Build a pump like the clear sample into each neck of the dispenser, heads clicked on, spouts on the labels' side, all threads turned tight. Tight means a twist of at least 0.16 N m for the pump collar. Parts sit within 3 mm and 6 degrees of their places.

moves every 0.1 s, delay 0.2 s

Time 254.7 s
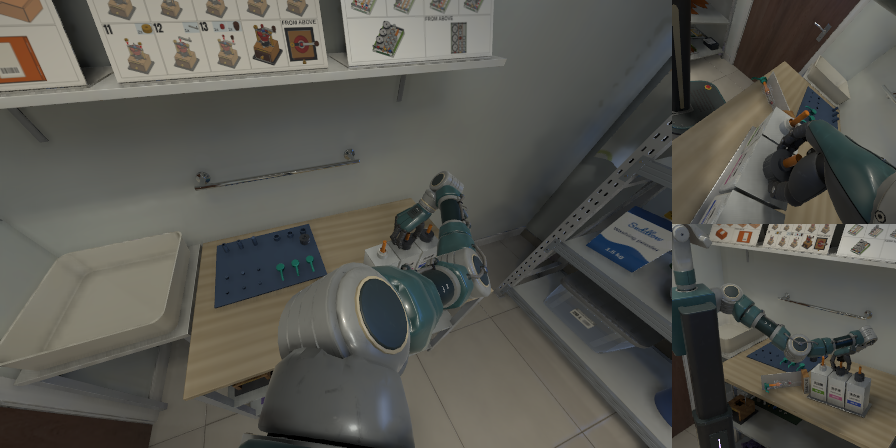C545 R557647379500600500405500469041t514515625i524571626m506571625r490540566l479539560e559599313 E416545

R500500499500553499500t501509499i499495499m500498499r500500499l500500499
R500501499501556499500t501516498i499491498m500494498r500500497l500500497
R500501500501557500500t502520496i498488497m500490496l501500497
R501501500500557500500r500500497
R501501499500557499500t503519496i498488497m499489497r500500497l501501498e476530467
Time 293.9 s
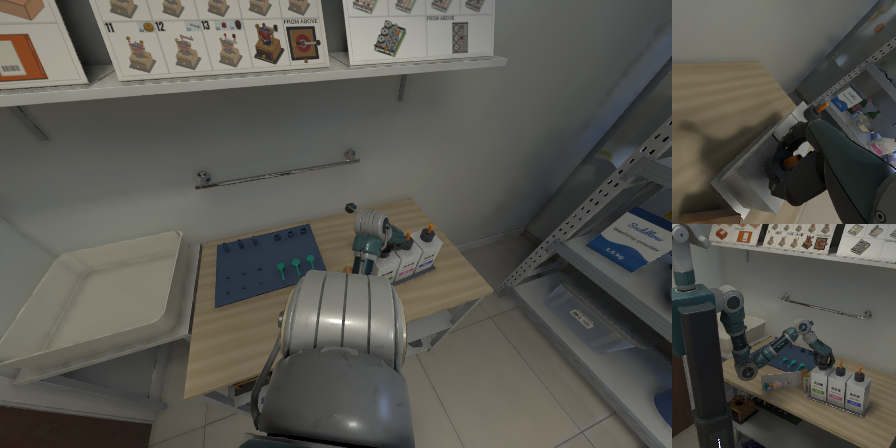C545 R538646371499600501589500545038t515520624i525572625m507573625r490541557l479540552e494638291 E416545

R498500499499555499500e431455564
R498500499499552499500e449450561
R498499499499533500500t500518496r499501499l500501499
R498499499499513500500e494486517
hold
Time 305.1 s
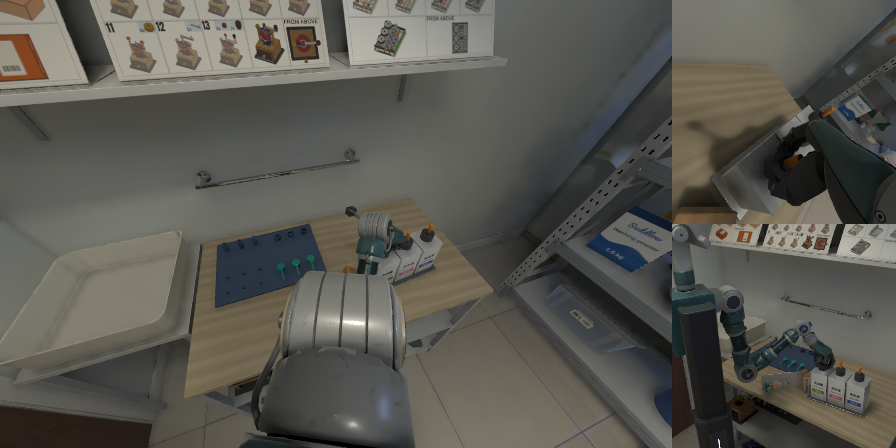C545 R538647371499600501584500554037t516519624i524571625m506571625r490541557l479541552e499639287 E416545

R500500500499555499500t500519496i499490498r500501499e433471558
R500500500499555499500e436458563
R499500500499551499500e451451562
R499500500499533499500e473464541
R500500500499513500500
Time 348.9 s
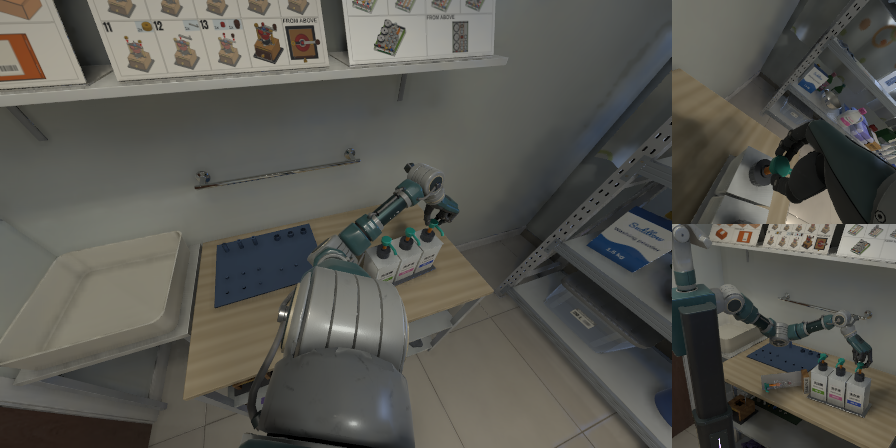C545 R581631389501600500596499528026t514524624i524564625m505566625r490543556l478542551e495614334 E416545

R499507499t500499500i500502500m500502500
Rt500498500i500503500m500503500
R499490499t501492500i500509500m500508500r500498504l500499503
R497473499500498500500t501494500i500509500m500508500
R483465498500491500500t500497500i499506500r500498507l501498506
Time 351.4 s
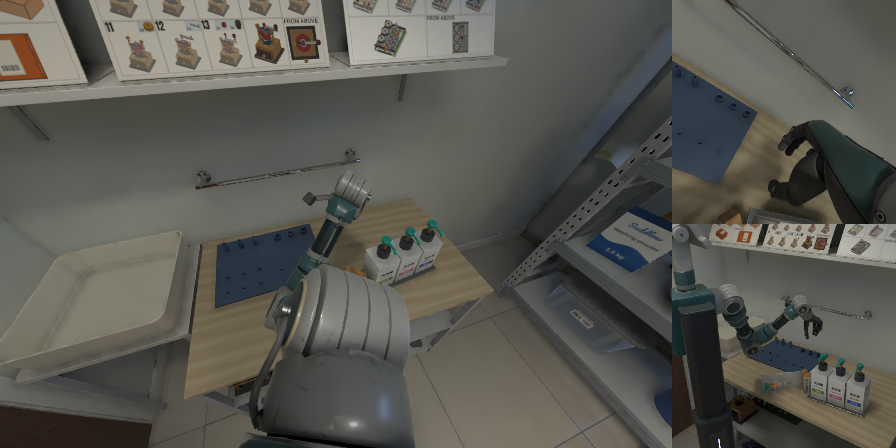C545 R498625383500600500479500598044t515517624i524576625m507576625r490540566l479540559e471627307 E416545

hold
hold
R501499499
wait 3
R499499499 B500500499
R496499498500499500500 B500500497
R494500498 B499499495
R493500497500499500500 B499499493
R492500497500498500500 B499499492
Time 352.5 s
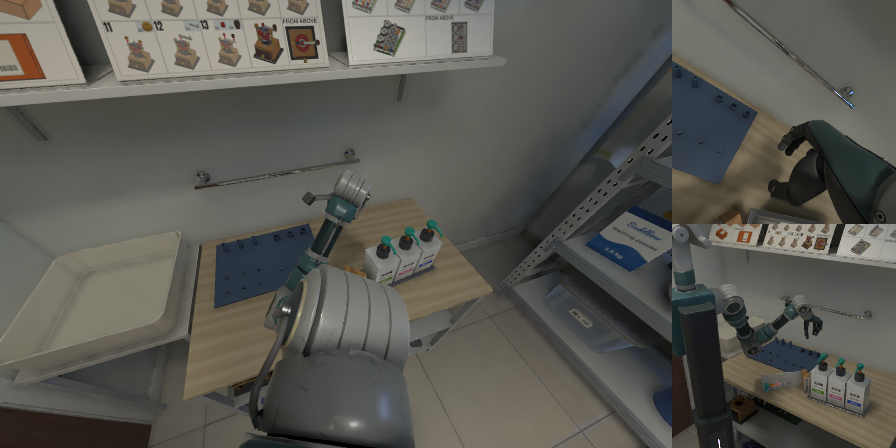C545 R497625383500600500478500598044t515517624i524576625m507576625r490540566l479540559e471627307 E416545

R489499497 B499499490
R487499496500498500500 B499498489
R486499496500497500500 B499498487
R484499496500497500500 B499498486
R482500495500497500500 B498498485
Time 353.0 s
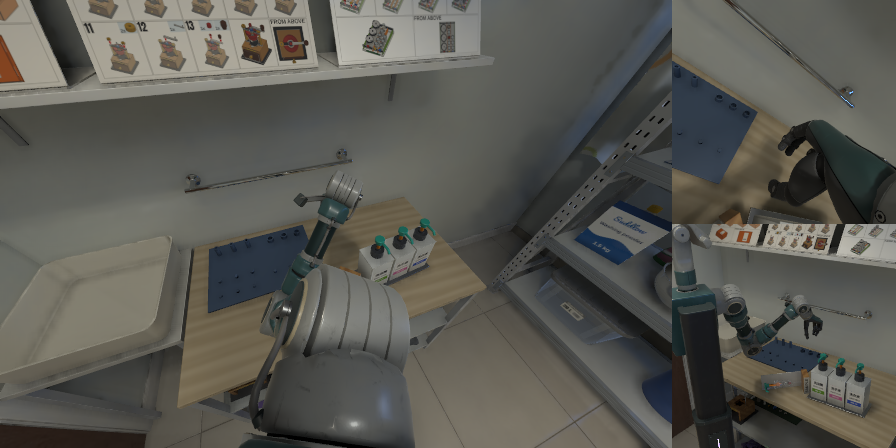C545 R491625382500600500474500597044t515517624i524576625m507576625r490540566l479540559e469628305 E416545

R481500493501497500500 B498498484
R480499493501496501500 B498498482
R479499493500496501500 B498498481
R477499493500496500500 B497498480
R477500492500496500500 B497498479
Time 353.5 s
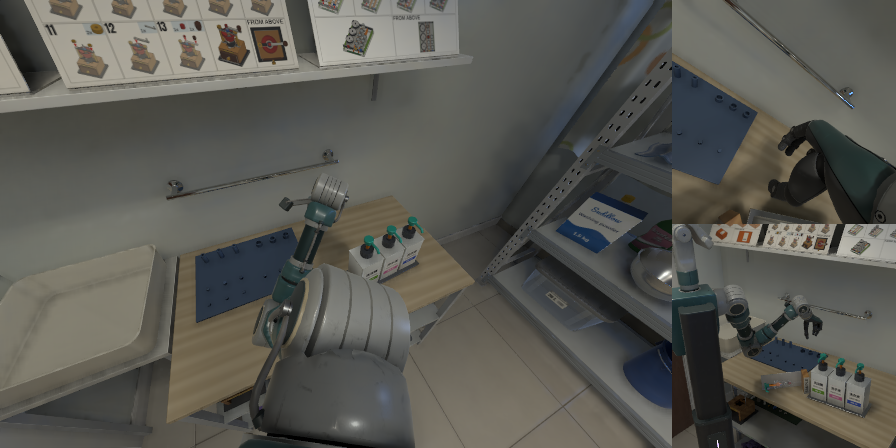C545 R479625379500600500468500595044t515517624i524576625m507576625r490540566l479540559e464628300 E416545

R476499490500495500500 B498497478
R475499490500495500500 B498497477
R473500490500495500500 B497497476
R473500489500495501500 B497497476
R474499487500495501500 B497497476
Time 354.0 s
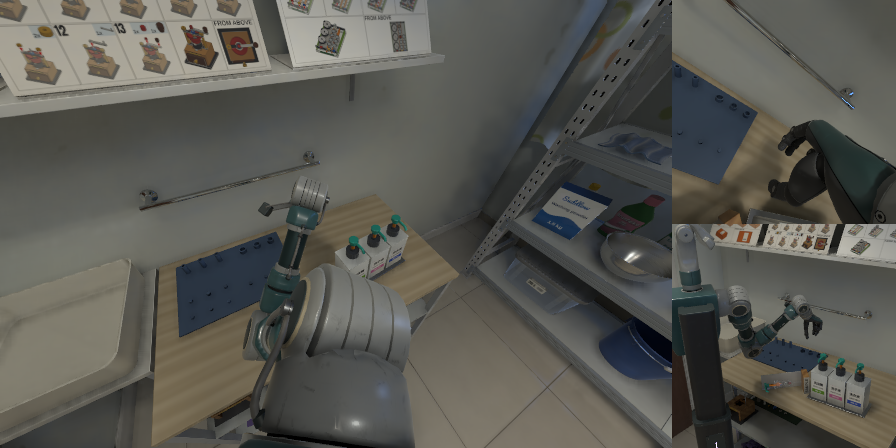C545 R467625375501600500461500592044t515517624i524576625m507576625r490540566l479540559e461628294 E416545

R473499487500495500500 B497497475
R473499487500495500500 B497497474
R473499486500495500500 B498497474
R473499486500495500500e489497486 B498497474
R473500485500495500500 B497497474
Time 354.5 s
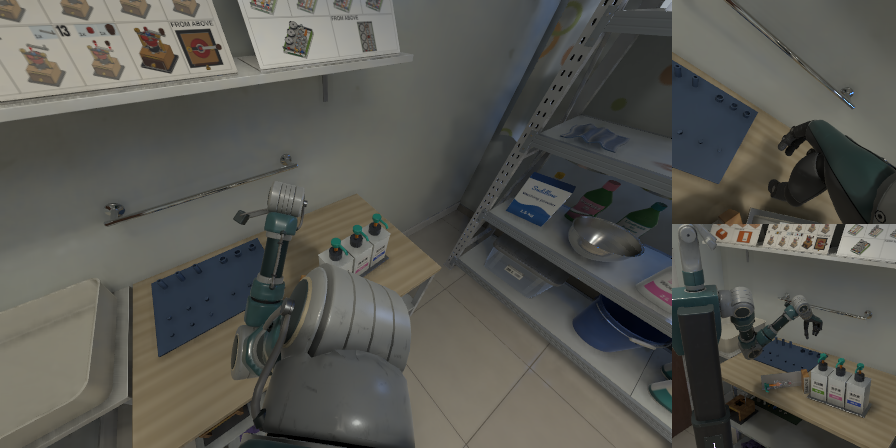C545 R453625369500600500453500588044t515517624i524576625m507576625r490540566l479540559e457627286 E416545

R473499484500495501500 B497496475
R475499484500495501500 B497496475
R475499484500495500500 B497497475
R475500484500495500500 B497497475
R476499483500495500500 B497497476
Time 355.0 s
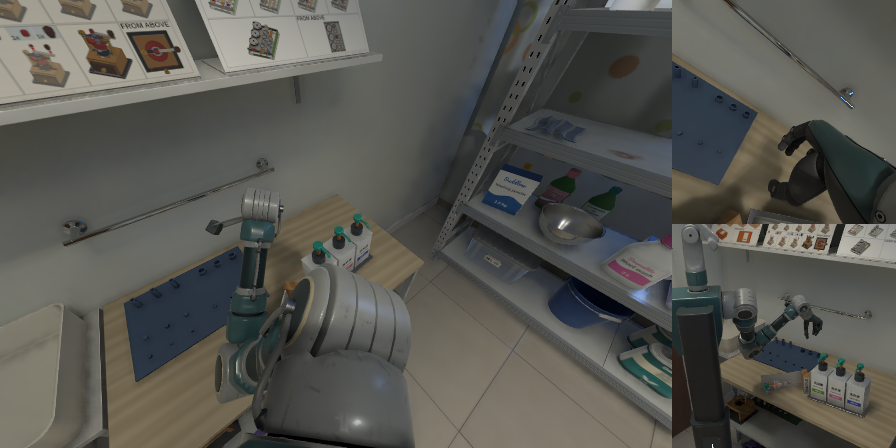C545 R437625361500600500444500583044t515517624i524576625m507576625r490540566l479540559e452626278 E416545

R477499483500495500500 B497497476
R478500484500495500500 B497498477
R480500484500495501500 B498498478
R481499484500496501500 B498497479
R481499484500496500500 B498497480
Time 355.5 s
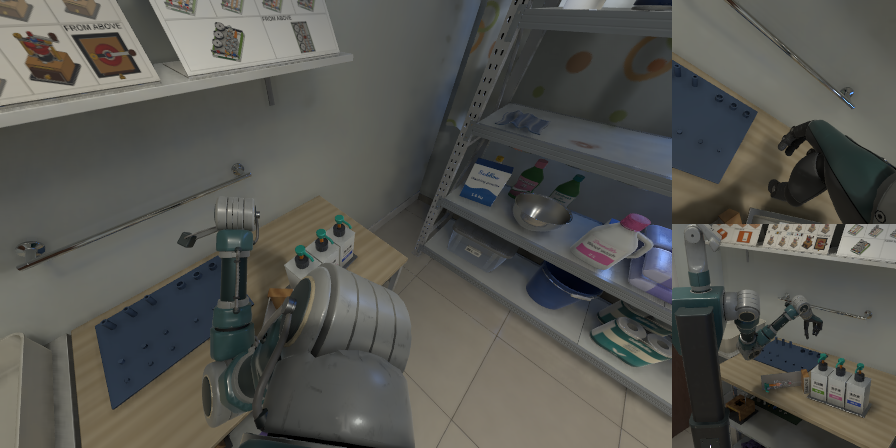C545 R426625354500600500438500578044t515517624i524576625m507576625r490540566l479540559e451625271 E416545

R482499485500496500500 B498497481
R484499486500496500500 B498498482
R486499486500497500500 B498498483
R487499487500497500500 B498498485
R488499488500497501500 B499498486
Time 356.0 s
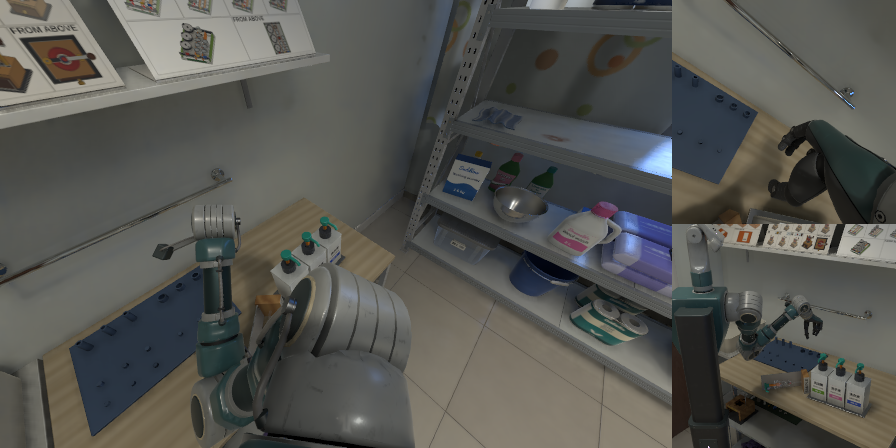C545 R417625347501600500433501574044t515517624i524576625m507576625r490540566l479540559e450624266 E416545

R489499489500497501500 B499499487
R491499490 B499499489
R493499491501498500500 B499499491
R494499492 B499499492
R495500494500499500500 B499499493
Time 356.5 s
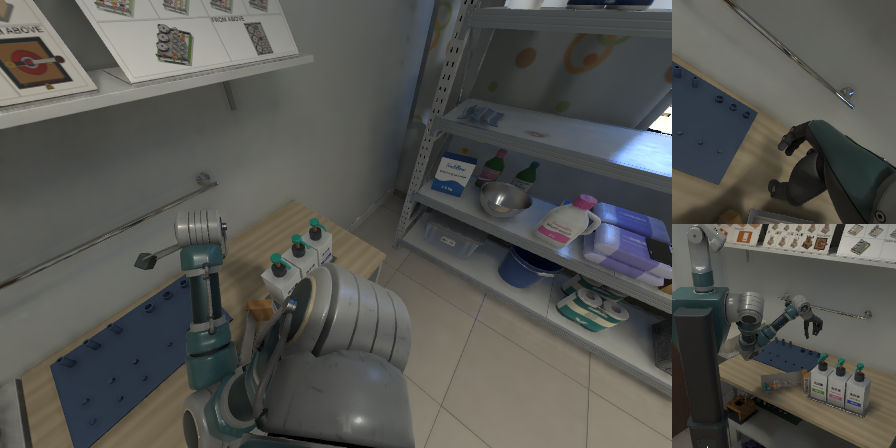C545 R411625342500600500429500571044t515517624i524576625m507576625r490540566l479540559e450623262 E416545

R497500495 B499499495
R499499497500499500500 B500499497
R500499498
hold
R500500498
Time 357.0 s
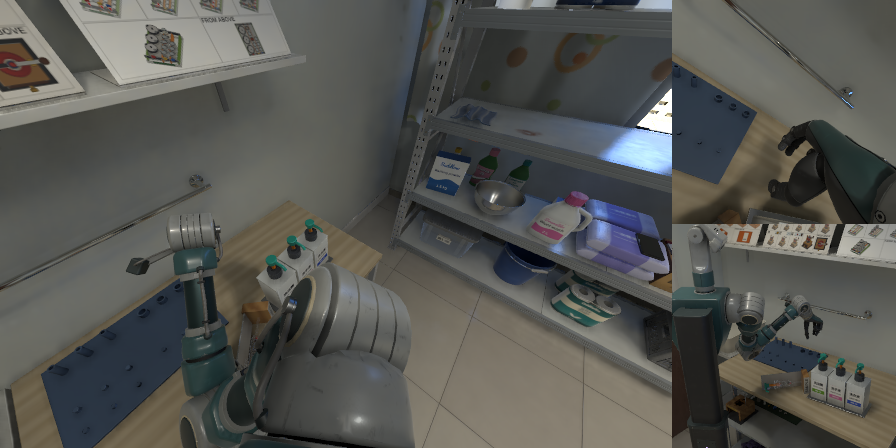C545 R409625340500600500428500570044t515517624i524576625m507576625r490540566l479540559e449623261 E416545

hold
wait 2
E504500
E520503
E547507
E581511
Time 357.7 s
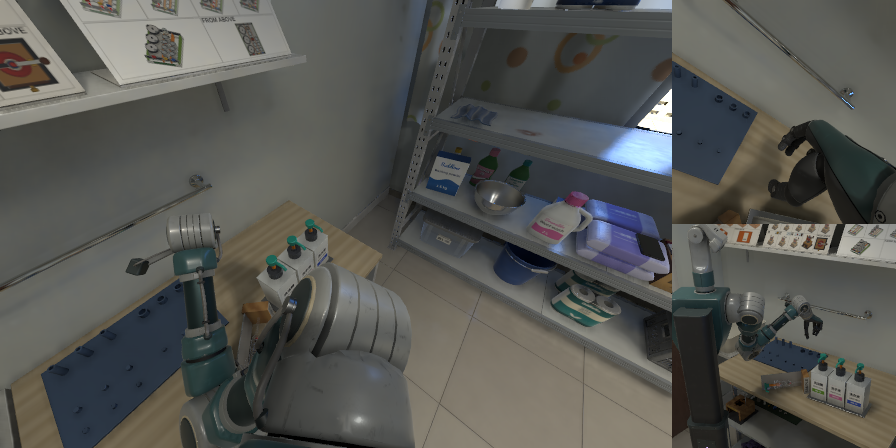C545 R410625341500600500429500570044t515517624i524576625m507576625r490540566l479540559e450623261 E416545

E612515
E637519
E651521
E654522
E646520
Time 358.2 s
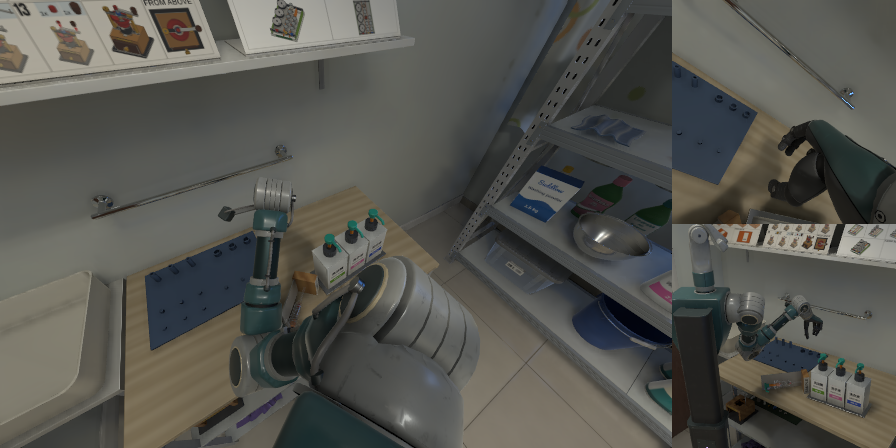C549 R471624370500600500470500595044t515517624i524576625m507576625r490540566l479540559e469621282 E445549

E627518
E598514
E562509
hold
hold
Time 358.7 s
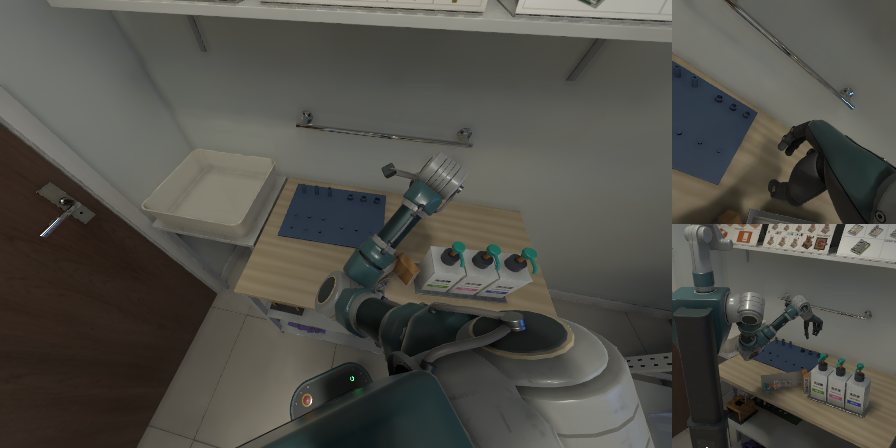C554 R564623357500600500538500593044t515517624i524576625m507576625r490540566l479540559e506620290 E484554

hold
hold
hold
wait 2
Re513508494
R500499499e529518487
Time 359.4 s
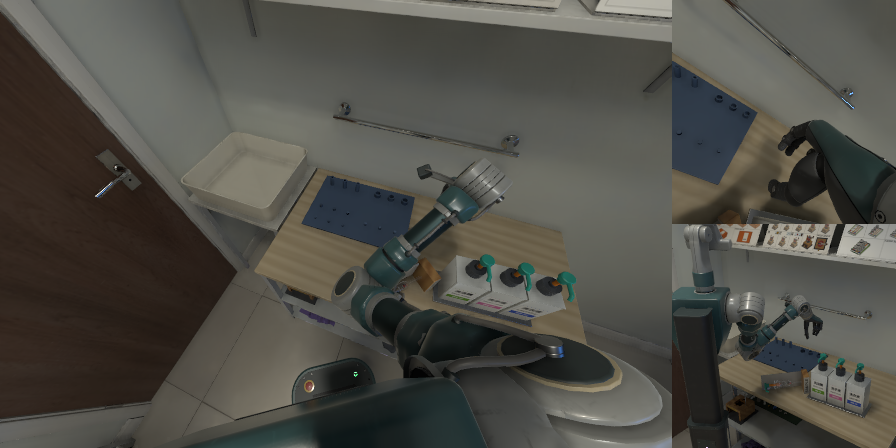C555 R573622352500600500544500590044t515517624i524576625m507576625r490540566l479540559e510620290 E488555

Re540522482
Re543520481
R500499498e544516481
Re546513482
R500499499501501500500e547509483
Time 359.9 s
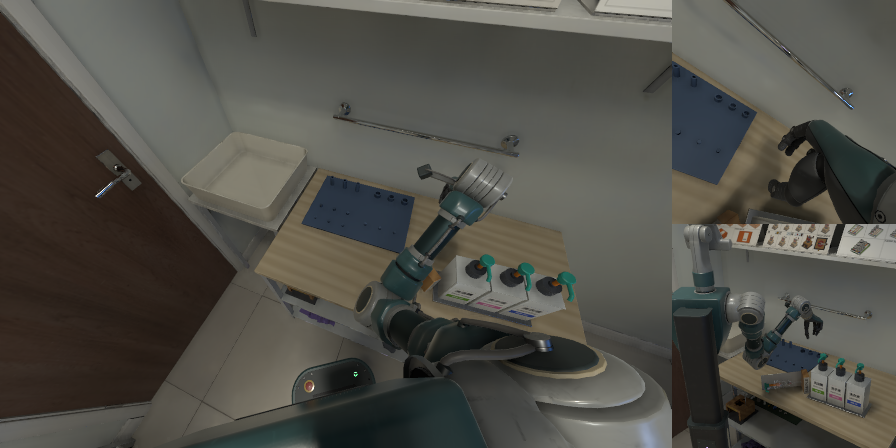C555 R572622352500600500544500590044t515517624i524576625m507576625r490540566l479540559e528629281 E488555

R499500499t500502500i500498500m500498500e547506483
R492502493500497498500t500505500i500495500m500495500e538505478
R483505486500493494500i500495500m500495500e527506472
R474507480500490491500t500505500i500495500m500495500e524506464
R469510476500489489500t500504500i500496500m500496500e521506461
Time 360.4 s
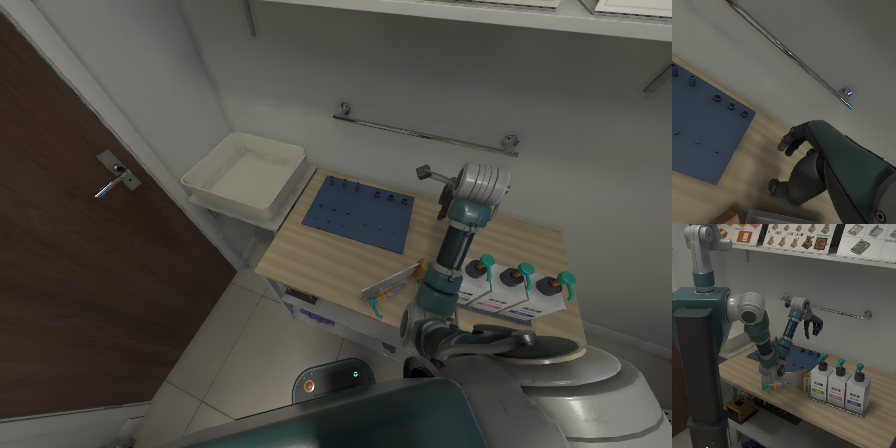C555 R569624350505600500540498592036t515521624i524572625m506572625r490540566l479540559e548633270 E488555

R468511475500487488500t501504499m500498499e513505462
R467512475500487488500t501500500m500499500e505505464
R466512475500487488500t500502500i500498500m500498500
R466512474500487488500t500508499i500496499m500495499r500500498l500500498
R467512474499487487500t500501500i500501500m500501500r500500501l500499500
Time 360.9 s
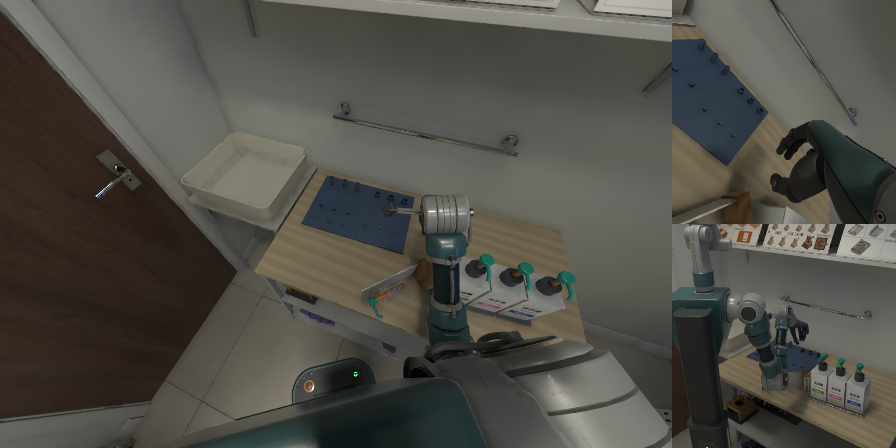C555 R555629339523597503520492598028t515525624i524568625m506568625r490540566l479540559e555635251 E488555

R468512474499487487500i500502500m500502500r500500501
R467513474500487488500t500496501
R467513474500487488500l500500501
R467513474500487488500
R467512474499487488500
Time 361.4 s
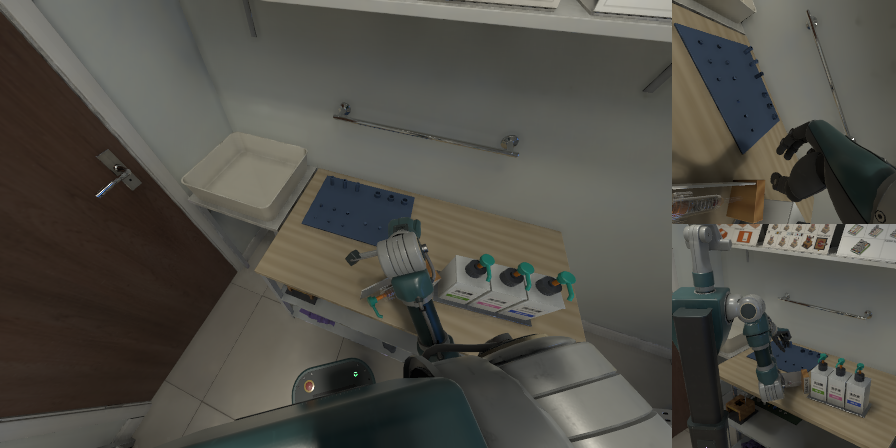C555 R539635326543590510495491599027t515526624i524568625m506568625r490540566l479539559e557634235 E488555

R469513475499487488500
R472513478500487488500
R478520482500488488500
R483527487499489489500e507494486
R490530492499491491500e509495490
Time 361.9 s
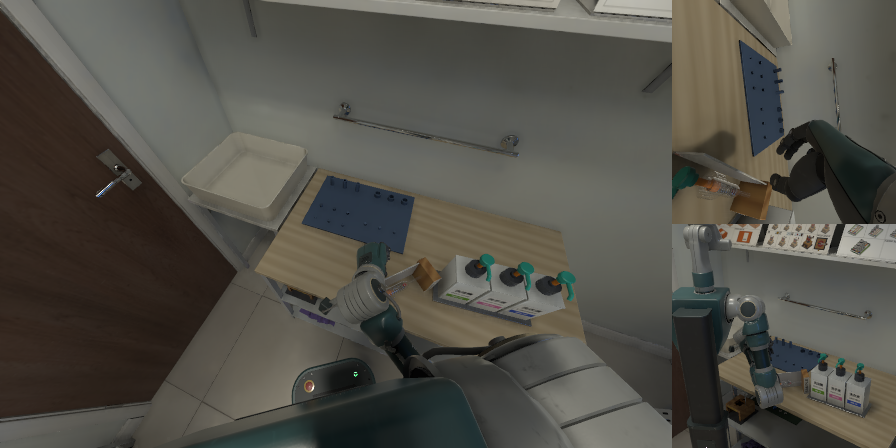C555 R524643314560577523469495595028t515525625i524568625m506568625r490540566l479539560e559632226 E488555

R495527496500493494500
R499518499500496496500
R500507500
R499501500
hold
